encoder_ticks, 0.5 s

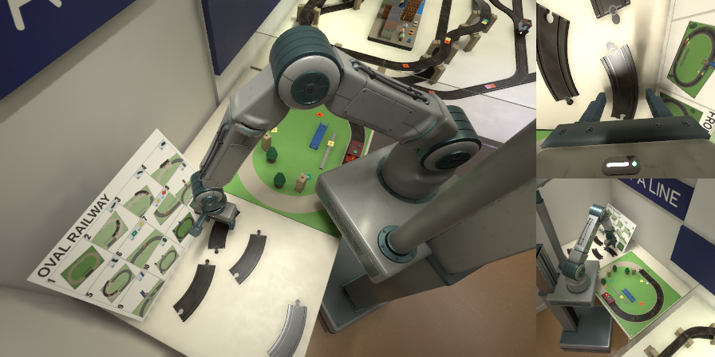R joints -67 55 6 97 -11 29 -56, 222 504 836, 0 0 -100, 69 73 0, 70. Torso joints 612. Base. Camera -109 516 1617, 45 -23 -86, -43 -90 2
1280,2673,2121,3154,1925,2374,1413,70,612,0,0,2048

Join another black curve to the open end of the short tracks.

1275,2703,2116,3143,1923,2356,1422,70,612,0,0,2048
